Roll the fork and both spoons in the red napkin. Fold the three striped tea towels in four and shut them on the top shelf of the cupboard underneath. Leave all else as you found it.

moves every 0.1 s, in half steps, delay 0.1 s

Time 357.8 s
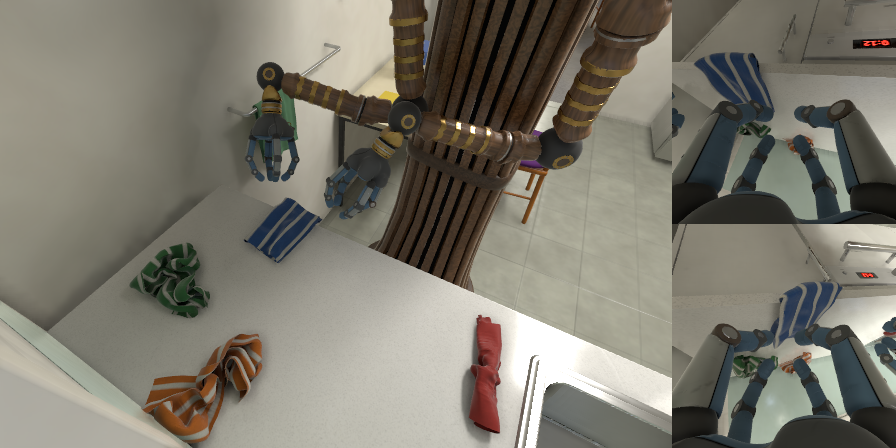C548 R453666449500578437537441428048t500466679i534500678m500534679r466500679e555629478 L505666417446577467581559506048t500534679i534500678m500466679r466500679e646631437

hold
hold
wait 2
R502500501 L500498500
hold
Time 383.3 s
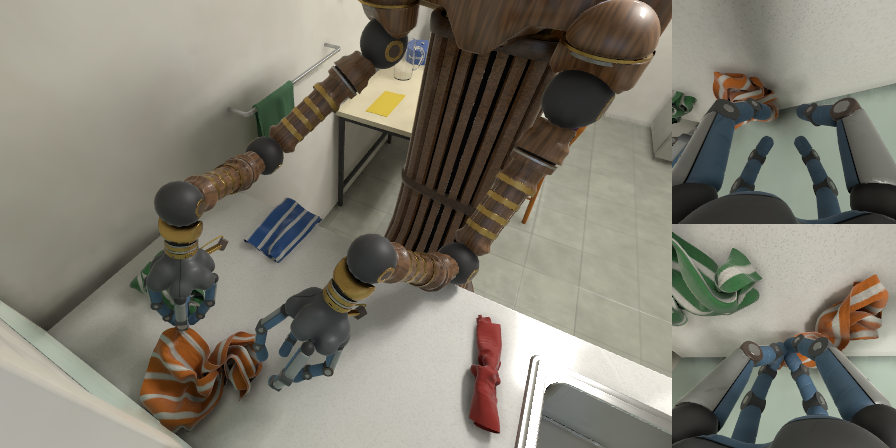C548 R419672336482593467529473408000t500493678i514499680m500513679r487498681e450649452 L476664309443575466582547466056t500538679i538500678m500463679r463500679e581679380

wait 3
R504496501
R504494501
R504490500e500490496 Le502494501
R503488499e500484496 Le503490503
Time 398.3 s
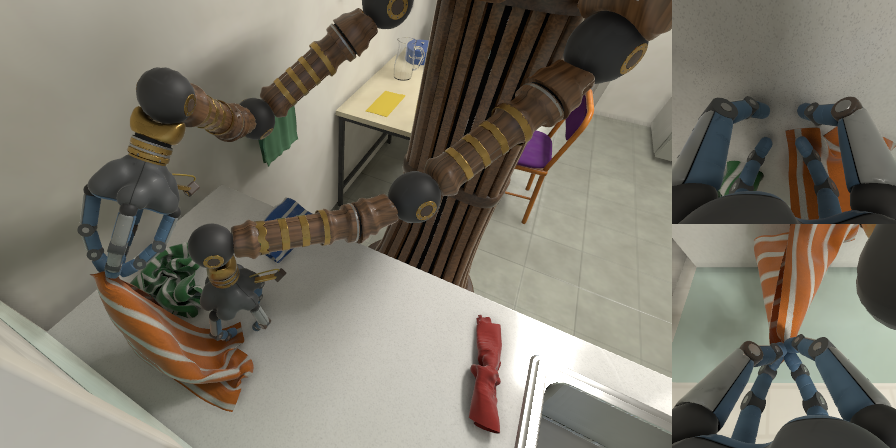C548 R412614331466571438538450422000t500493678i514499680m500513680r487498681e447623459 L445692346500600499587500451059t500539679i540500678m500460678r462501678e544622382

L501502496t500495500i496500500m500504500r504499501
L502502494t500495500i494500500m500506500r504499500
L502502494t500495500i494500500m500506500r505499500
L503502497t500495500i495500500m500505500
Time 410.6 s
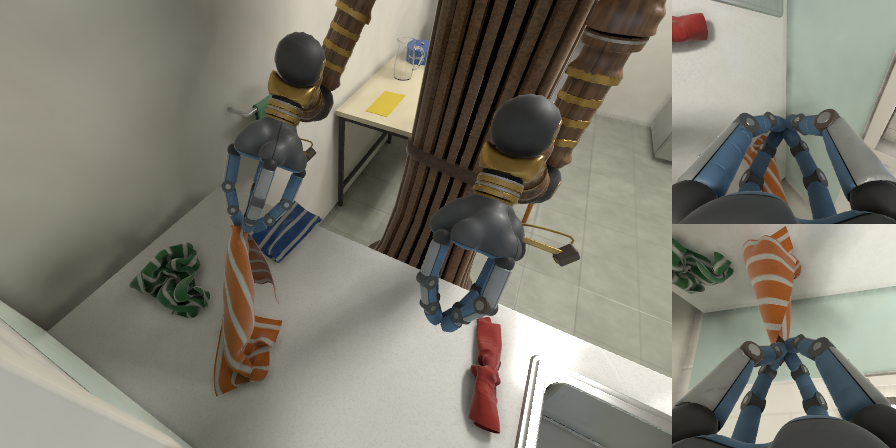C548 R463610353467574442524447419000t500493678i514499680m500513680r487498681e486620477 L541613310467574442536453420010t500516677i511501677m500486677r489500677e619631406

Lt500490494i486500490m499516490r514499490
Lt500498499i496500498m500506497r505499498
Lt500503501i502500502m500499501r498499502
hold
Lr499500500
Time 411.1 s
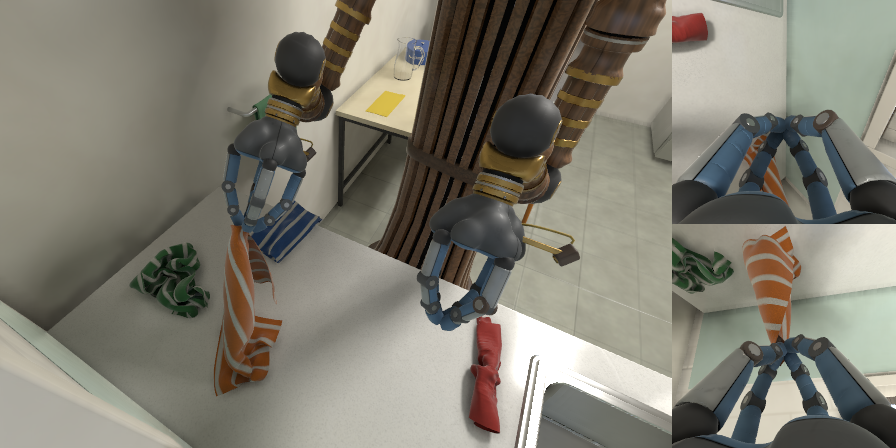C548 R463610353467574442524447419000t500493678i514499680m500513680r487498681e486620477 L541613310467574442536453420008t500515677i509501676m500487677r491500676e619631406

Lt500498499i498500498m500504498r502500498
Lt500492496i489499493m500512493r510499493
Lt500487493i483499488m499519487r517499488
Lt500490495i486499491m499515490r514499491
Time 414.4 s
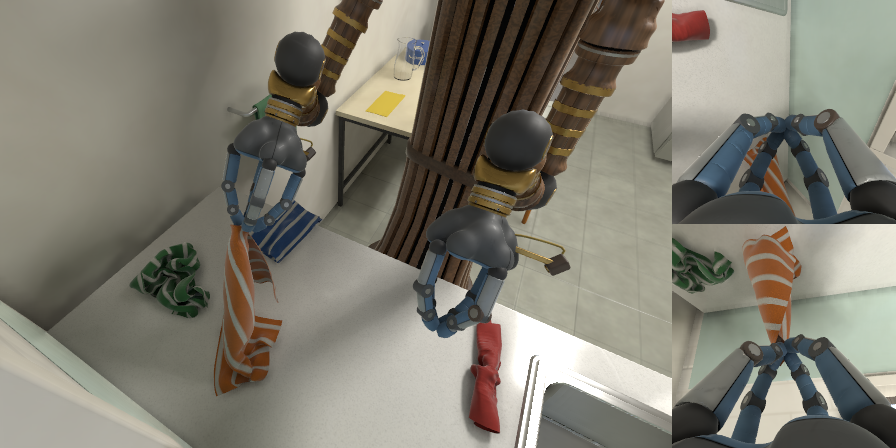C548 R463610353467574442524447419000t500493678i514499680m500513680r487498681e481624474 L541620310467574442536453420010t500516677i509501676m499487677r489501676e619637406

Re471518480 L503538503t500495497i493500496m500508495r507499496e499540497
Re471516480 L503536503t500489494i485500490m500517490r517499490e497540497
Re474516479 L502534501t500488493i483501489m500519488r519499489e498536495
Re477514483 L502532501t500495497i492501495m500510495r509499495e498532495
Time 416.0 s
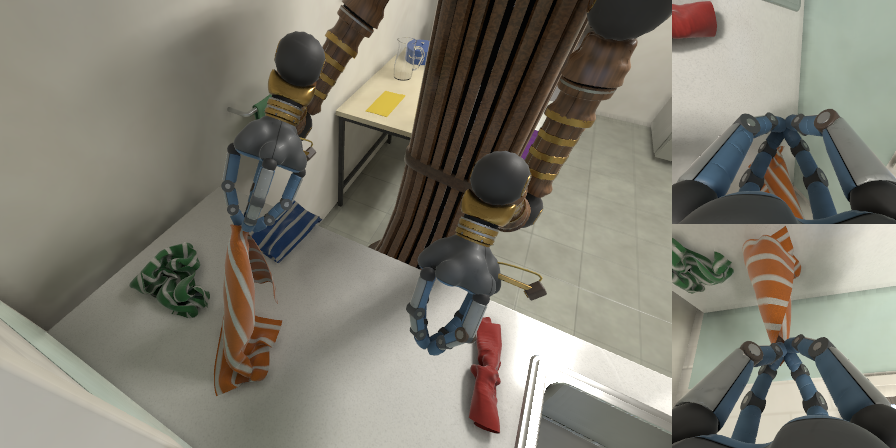C548 R463610353467574442524447419000t500493678i514499680m500513680r487498681e471631466 L541636310467574442536453420010t500516677i510501677m500487677r490501676e619653406

R483504487 L462522526510496497500t500527501i536500502m500467502r464499503
R480506486497500501500 L454528532514494497500t500525501i534500502m500469502r466499502
R478508485 L449530534517494496500i521499500m500480500r479499500
R478508485 L447532538517494494500m500492500
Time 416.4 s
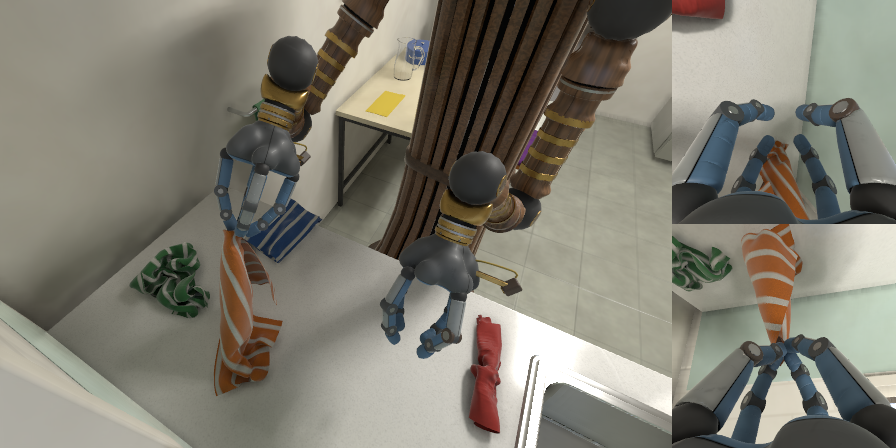C548 R460611350467574441524446419000t500493678i514499680m500513680r487498681e471630466 L533641315470579446538458418061t500541679i539501679m500460679r460501679e616652403

R477506483 L445532539517494494500t500501500r498500500
R477506483 L445532537517494496500i500500499m500501500
R477506483497500501500 L445532537517494496500i499500500r501500500
R479506483 L445532539517494496500i499500500
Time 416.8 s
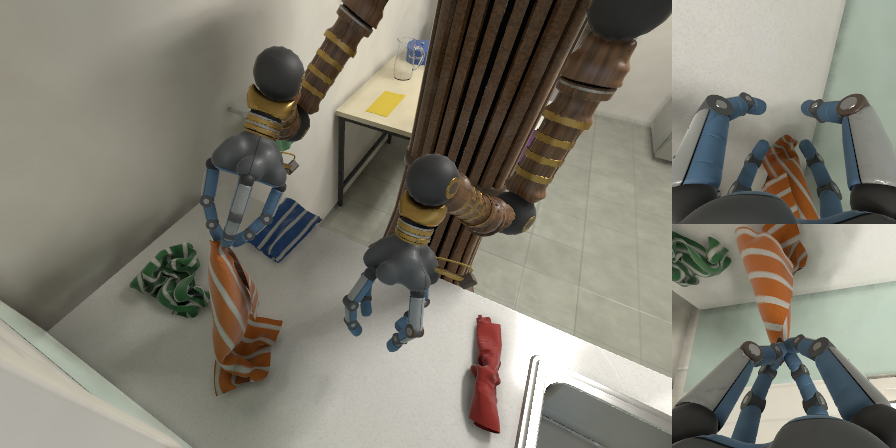C548 R454613346467574441524446419000t500493678i514499680m500513680r487498681e469629466 L521648323476586455540467415075t500546679i548500679m500452679r452500679e609650397

R477506483497500501500 L445532539517494496500
R477506483 L446534535517494496500i499500500r501500500
R477506483e487490499 L447534533519494496500m500501500
R477506483497500501500e487490499 L445536532519494496500r502500500
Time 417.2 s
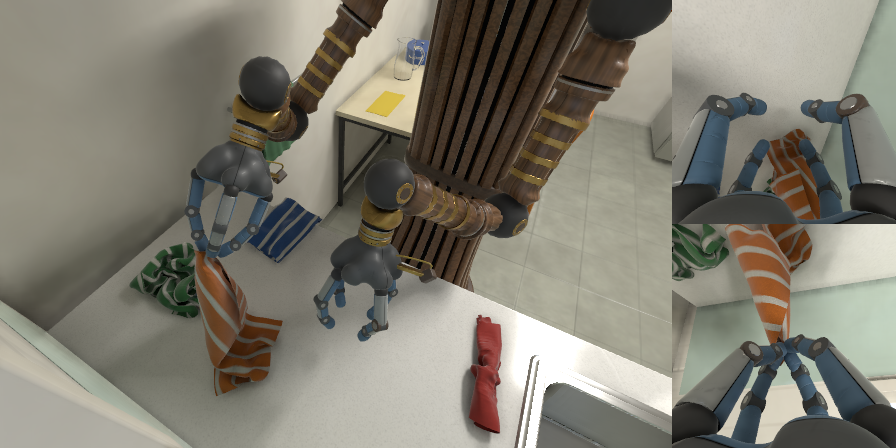C548 R449615342467573440524445420000t500493678i514499680m500513680r487498681e468629465 L508656331482592465544476413074t500546679i547500679m500453679r453500679e602647392

R477506483 L443536532517492494500
R479508481 L444538530518490492500
R479506481 L445538526520490493500
R477506483497500501500 L446540524519492494500
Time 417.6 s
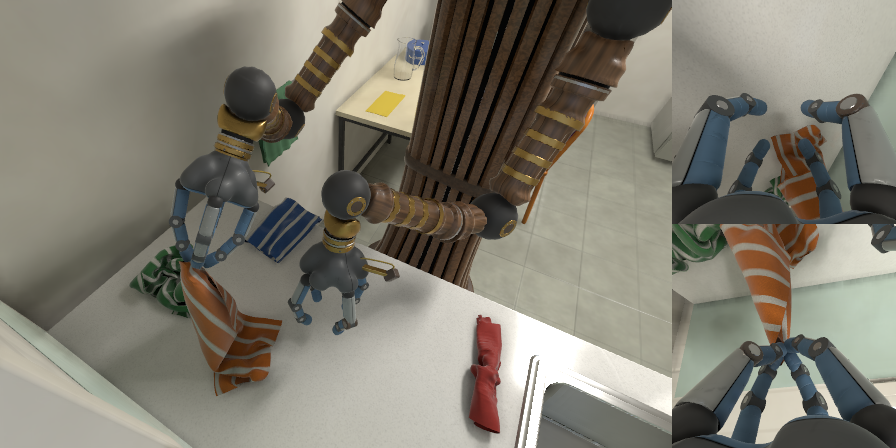C548 R443617337466572440524445420000t500493678i514499680m500513680r487498681e466627465 L496665338489597477549485414073t500546679i546500679m500454679r454500679e592642387

R477504483 L448540525519492494500
R480504484497500501500 L450538526519490494500
R482504487497500501500 L453532523517490494500
R483504489 L461528519515492495500
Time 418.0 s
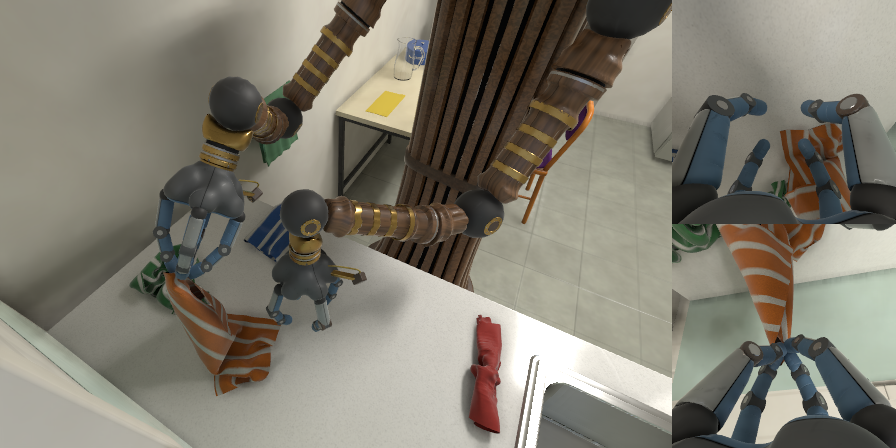C548 R438619334466572439524444421000t500493678i514499680m500513680r487498681e465625463 L485673343496599489553493416073t500546679i546500679m500454679r454500679e580636384

R488502491497500501500 L469522514510494497500
R495500492 L477518510507496498500
R498500495499500502500 L486510508
hold
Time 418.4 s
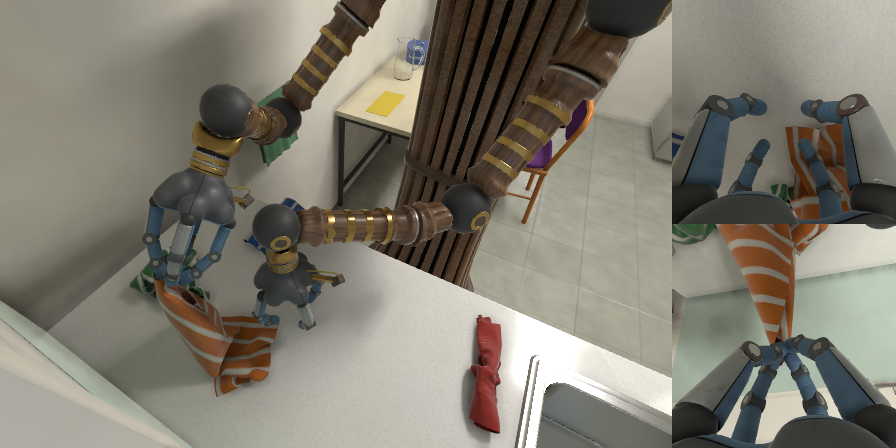C548 R434620331466571438525443422000t500493678i514499680m500513680r487498681e465625463 L476680347501600499558499419073t500546679i546500679m500454679r454500679e572630382

hold
hold
hold
hold
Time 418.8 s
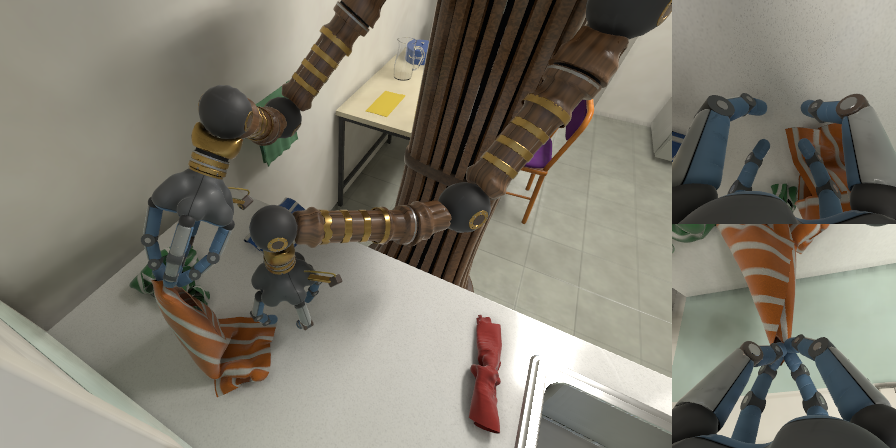C548 R433620331465570438525443422000t500493678i514499680m500513680r487498681e465625463 L475681348500600500558500419073t500546679i546500679m500454679r454500679e572630382

hold
hold
R504498500 L504498500
L505498498
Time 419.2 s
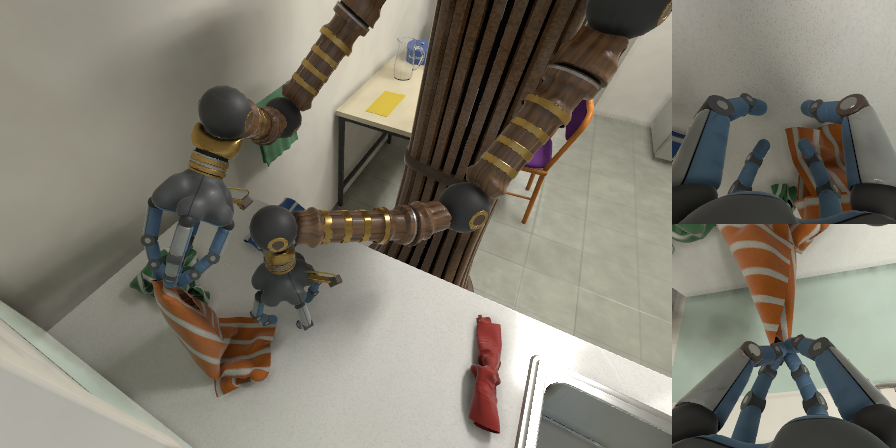C548 R433620331466570438525443422000t500493678i514499680m500513680r487498681e465625463 L475681348500600500558500419073t500546679i546500679m500454679r454500679e572630382

hold
hold
hold
hold
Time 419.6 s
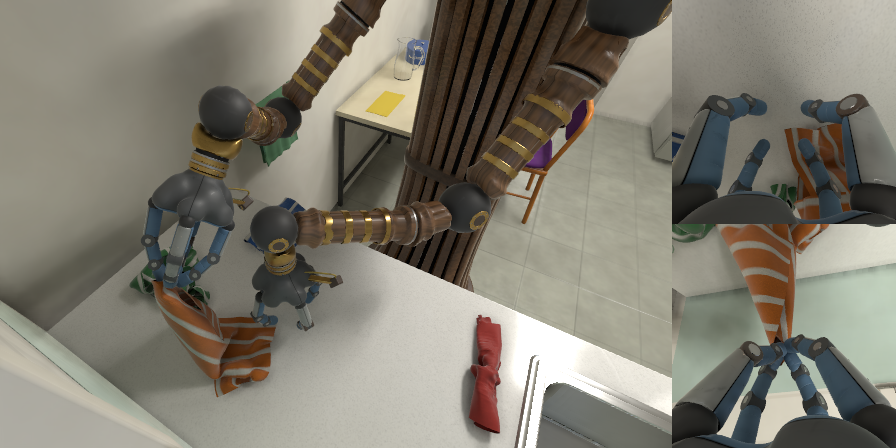C548 R434620330465570438525443422000t500493678i514499680m500513680r487498681e465625463 L475681347500600500558500419073t500546679i546500679m500454679r454500679e572630382

L494504504500496500500
L486510508500492500500
L474516512500490500500
L467522513499486502500
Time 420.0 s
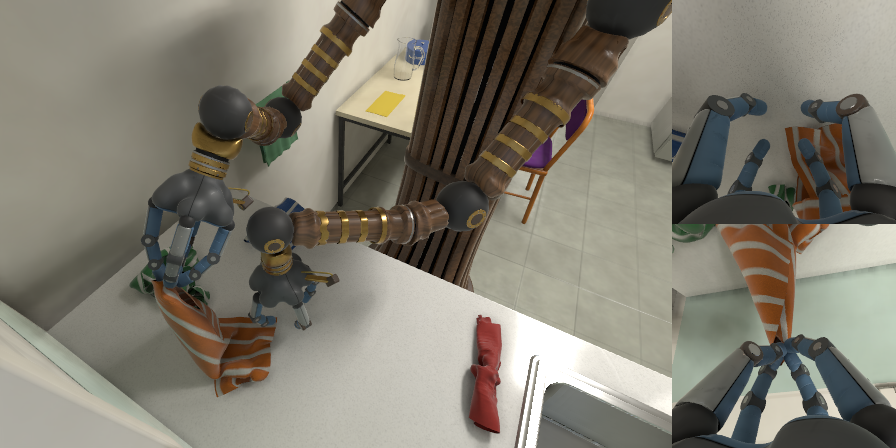C548 R434620330465570438525443422000t500493678i514499680m500513680r487498681e465625463 L473683348501600500561499421073t500546679i546500679m500454679r454500679e570629382

L465524514499484502500
L466524515500484500500
L474522512499488502500
L486522508499494502500
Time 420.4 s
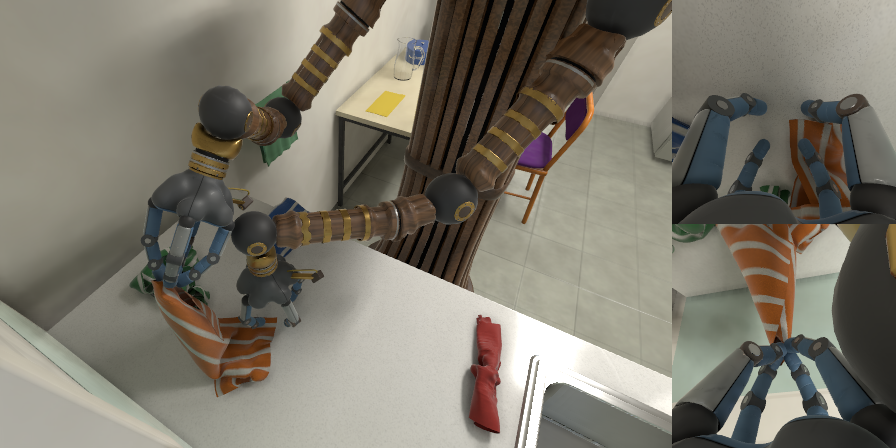C548 R433620330465570438525443422000t500493678i514499680m500513680r487498681e465625463 L465688351501600500569499428073t500546679i546500679m500454679r454500679e564625384

L497518503
L500512500
hold
hold
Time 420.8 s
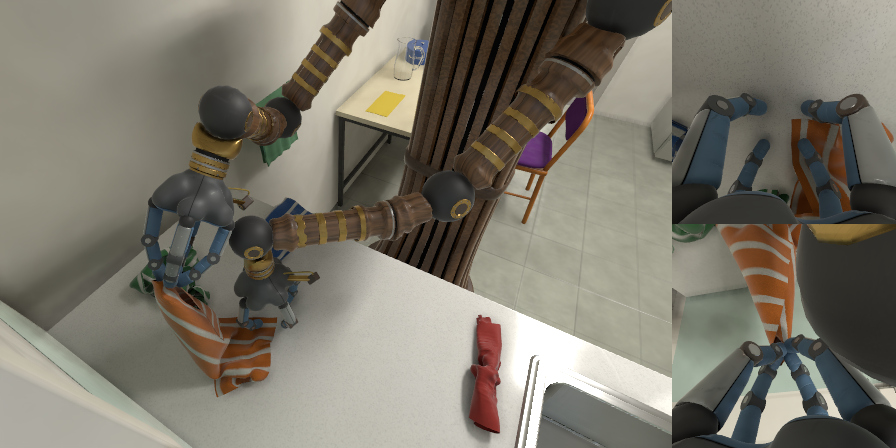C548 R434620330465570438525443422000t500493678i514499680m500513680r487498681e465625463 L463692352501600500571499430073t500546679i546500679m500454679r455500679e562623384

Lr498499500
Lm501500500
hold
Li499499500m501500500r498499501
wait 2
Rt500512492i477501486m500478486r525502485 L503504499t500496500i496500500m501504500r502500501
R500498500t500510494i481501489m500481489r521502488 L501504496t500495500i495500500m500505500r504500501
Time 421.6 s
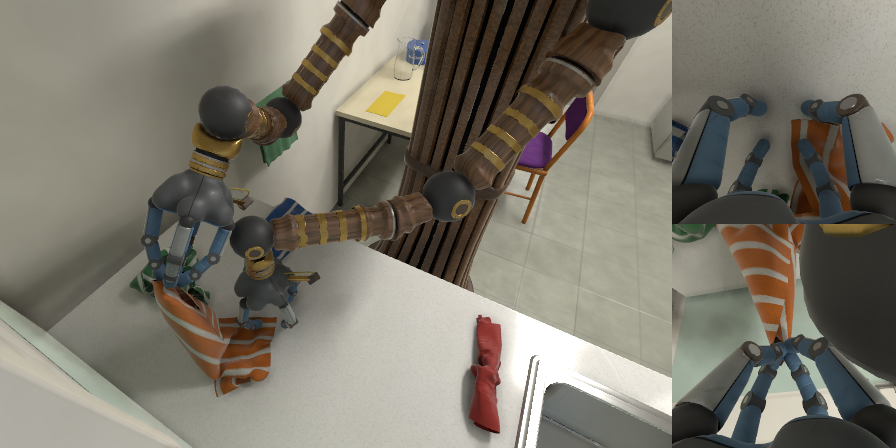C548 R434620330465570438525443422000t500493678i514499680m500513680r487498681e465625463 L463692352500600500571500430072t500546679i546500679m500454679r455500678e562624384

R498498499t500508496i483501491m500484491r518502490 L500502496t500495500i495500500
R497498497t500506496i485501492m500486492r516502491 L500504496t500495500i495500500m499505500r504500500
R499498497t500505497i487501493m500487493r515502492 L501504496t500495500i495500500m500505500r504500500
R500498500i488501494m500488494r514502493 L501502496t500495500i495500500m500505500r504500501
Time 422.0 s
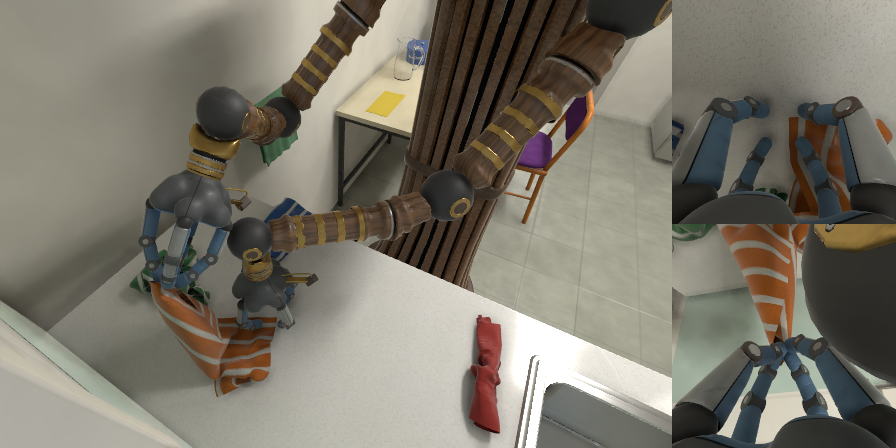C548 R433620330466570438525443422001t500493678i515499680m500514680r486498681e464624463 L461692351500600499571500430062t500540679i541500679m500459679r461500678e561623384

R498498499m500489494r513502493 L501502496t500495500i495500500m500505500
Rt500504498i489501495m500490495 L501502498t500495500i495500500m500505500r503500501
R498498499r512502494 L501502498t500495500i495500500m500505500r504500500
R498498499i490501495 L501502496t500495500i495500500m500505500r504500501
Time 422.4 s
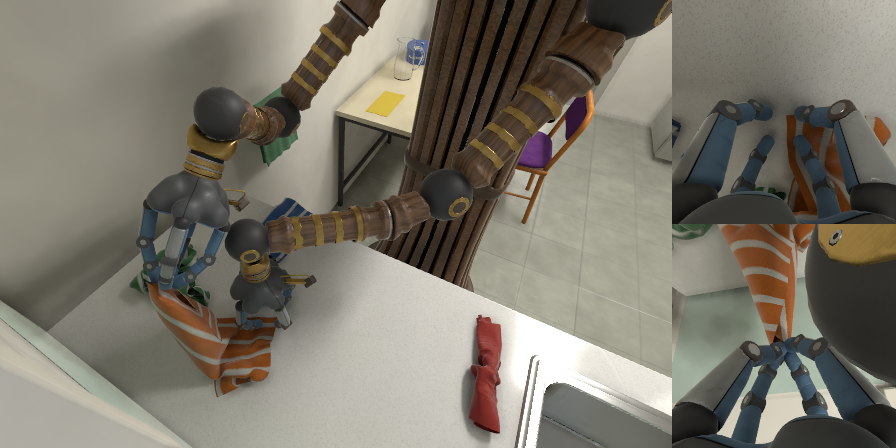C548 R432620330466570438525443422002t500493678i515499680m500514680r486498681e464624463 L461692350500600499571500430048t500533679i535500679m500466679r466500678e560621383

R498498499m500491495 L501502496t500495500i495500500m500505500r504500501
R499498497t500504498 L501502496t500495500i495500500m500505500r504500501
L501504498t500495500i495500500m500505500r504500500
R500498500 L501504498t500495500i495500500m500505500r504500500
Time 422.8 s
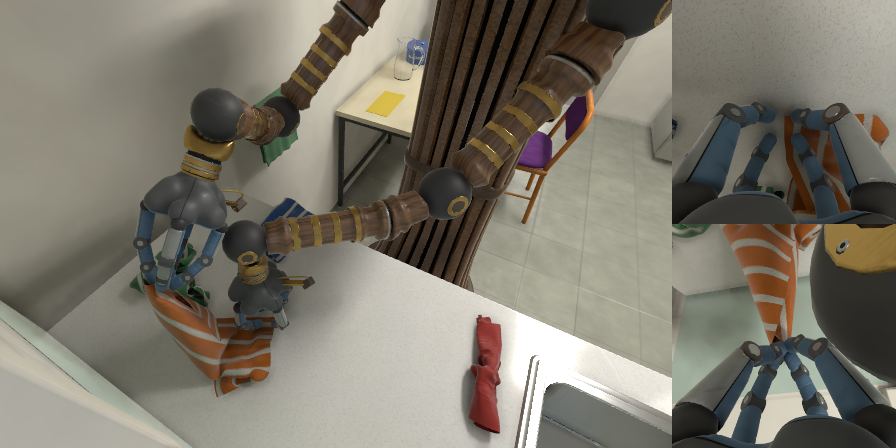C548 R431620329466570438525443422002t500493678i515499680m500514680r486498681e464624462 L460692349500600499571500430036t500527679i529500679m500471679r472500678e559620383

R498498499 L501502496t500495500i495500500m500505500r504500501
R498500499 L501502496t500495500i495500500m500505500
R498500499 L500502496t500495500i495500500m500505500r504500501
Lt500495500i495500500m500505500r504500501
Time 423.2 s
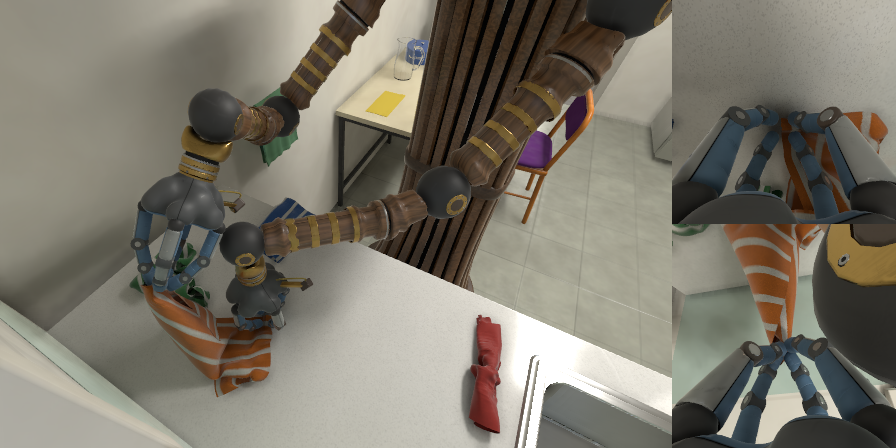C548 R430621329465570438525443422002t500493678i515499680m500514680r486499681e463623462 L459692348500600500571500430026t500522679i524500679m500476679r477500678e558619382

R500498500 L501502496t500495500i495500500m499505500r504500501
R498498499t500503498 L501504496t500495500i495500500m499505500r504500501
R498498499 L501504498t500495500i495500500m500505500r504500501
R499498497 L501504498t500495500i495500500m500505500r504501501
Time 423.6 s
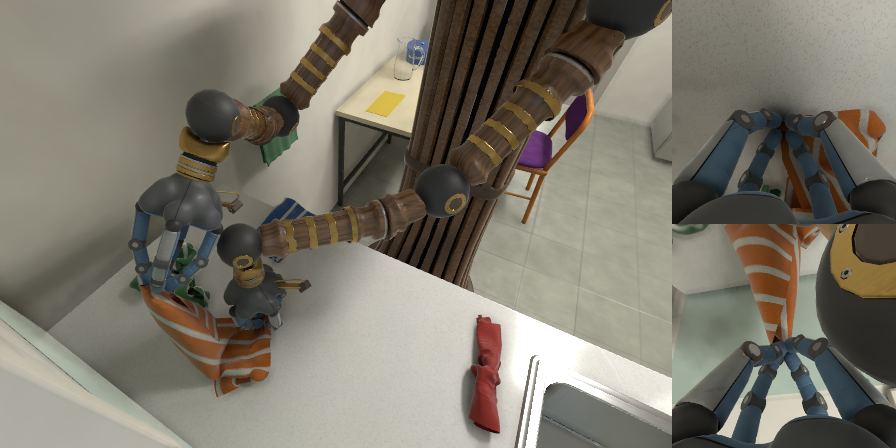C548 R429621329465570438525443422002t500493678i515499680m500514680r486499681e463623462 L458692347500600500571500430013t500515679i518500679m500482679r484499678e557618382

R499498497 L501504498t500494500i494500500m500506500r505501501
R498498499 L500504496t500494499i494500499m500506499r500501500
R498500499 L500506496t500499498i493500499m499507499
L501506496t500499498i493500499m499508499
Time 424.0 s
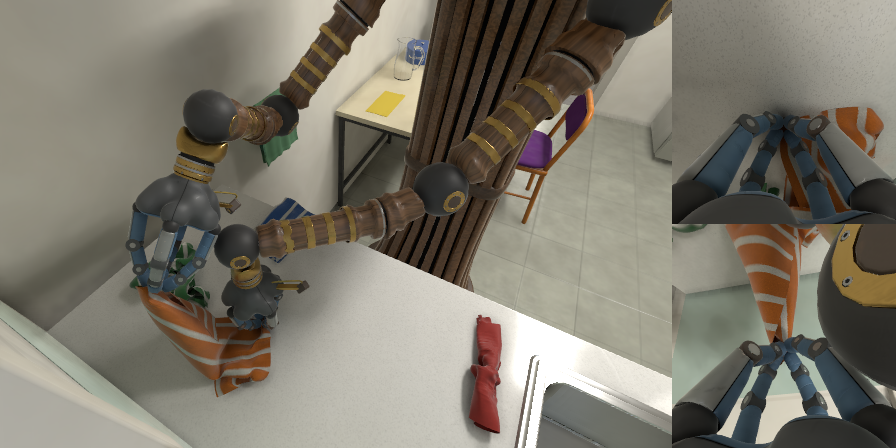C548 R428621329465570438525443422002t500492678i514499680m500514680r486499681e463623462 L457691346500600499571499430007t500512681i514500680m501486680r485498680e556616381

L503506499t500498498i496500498m499503498r502502499
R503498499 L505506498500498500500t500493498i493499496m499507496r507501497
Lt500492497i492499495m499507495r508500496
L504506500500500500500
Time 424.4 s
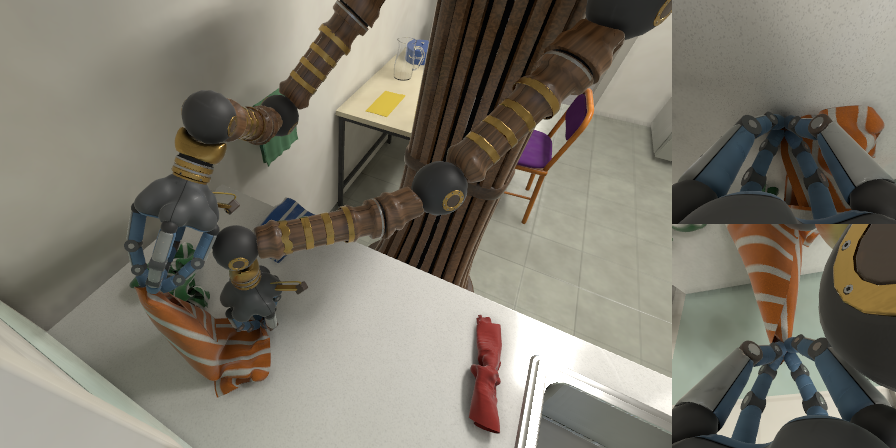C548 R427621328465570438525443422002t500492678i514499680m500514680r486499681e463623462 L456691345500600500571500430005t500512680i512501680m500488680r484499679e555615381

Lr508501496
hold
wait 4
L510502502
L516496502t500490494i487499492m499513492r513501493
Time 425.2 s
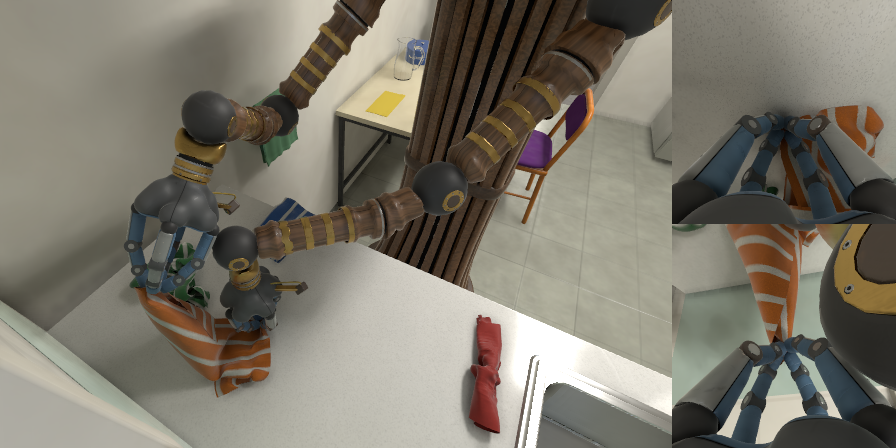C548 R427621328465570438525443422002t500492678i514499680m500514680r486499681e463623462 L456691345500600500572500430004t500511680i512501680m501487680r484499679e555615381

L521490502t500485491i480499487m500521487r521502488
L523482500t500483490i477499485m500524485r524502486
L528480500m501523485
L526478499
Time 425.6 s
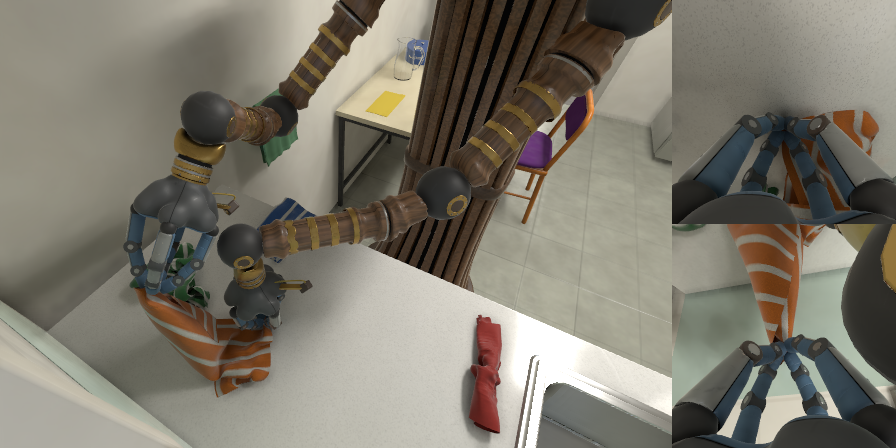C548 R427621328466570438525443422002t500492678i514499680m500514680r486498681e463623462 L459690345500600500572500430002t500510679i510501679m499489679r487496678e558619381

L525480501t500483490
L523480500
L523480500
L525480501
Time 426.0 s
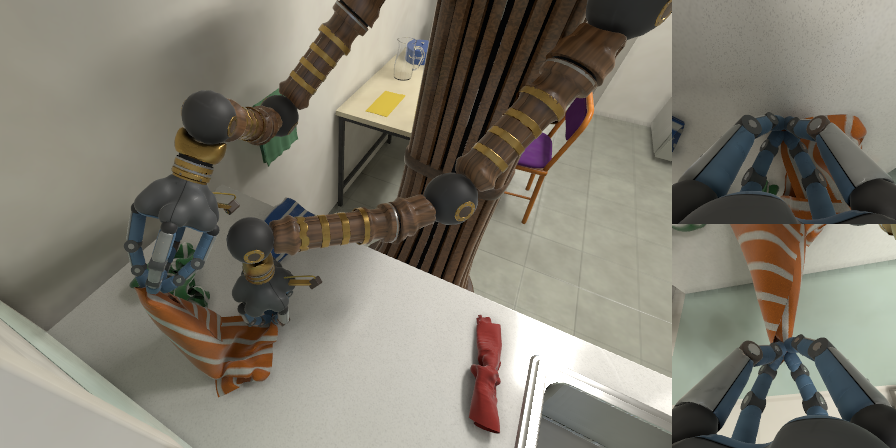C548 R427621328466570438525443422002t500492678i514499680m500514680r486498681e463623462 L464685345500600500571500430002t500510679i511501679m500489679r487496678e563623381

L522482500
L519486501
L515490501
L511492500
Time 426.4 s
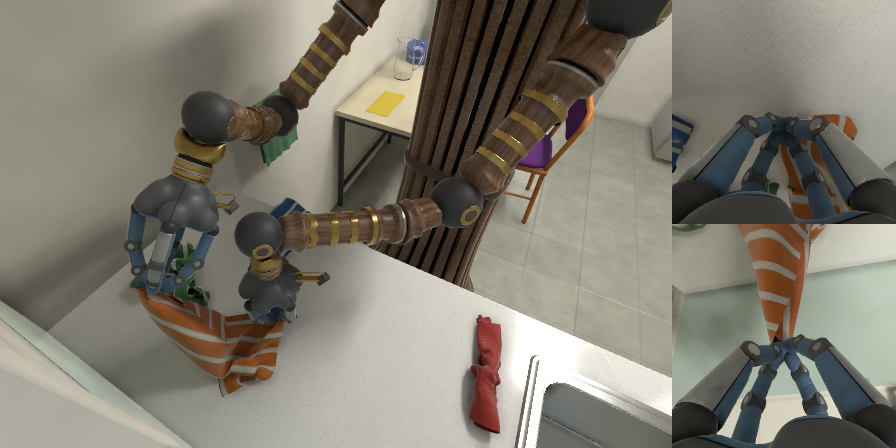C548 R427621328466570438525443422002t500492678i514499680m500514680r486498681e463623462 L468682345500600500571500430002t500510679i511501679m500489679r487496678e566625381

hold
hold
hold
hold
hold
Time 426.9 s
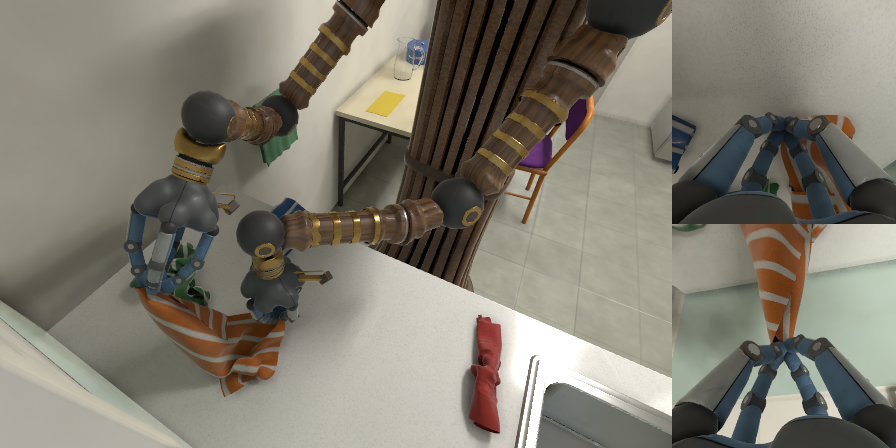C548 R427621328465570438525443422002t500492678i514499680m500514680r486498681e463623462 L469681345500600500571500430002t500510679i511501679m500489679r487496678e567626381

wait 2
R509500504 L514492497497502501500
R516502508 L527484491493504502500
R525504514 L540476485490506503500
R530504518 L549472482488510504500
